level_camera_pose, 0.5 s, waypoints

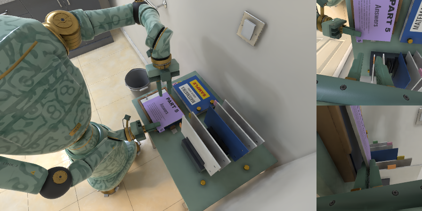R -61 705 329, 96 -2 27, -5 -100 9, 5. L -18 521 385, 3 96 -27, 96 5 28, 26. Base. Camera 750, -7 85 53, 100 8 0
R485676332596498527495400509005 L495630346503596473596505528026 B500500500

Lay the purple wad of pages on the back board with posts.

R485676332596498527495400508020 L511619320524586455589500546026
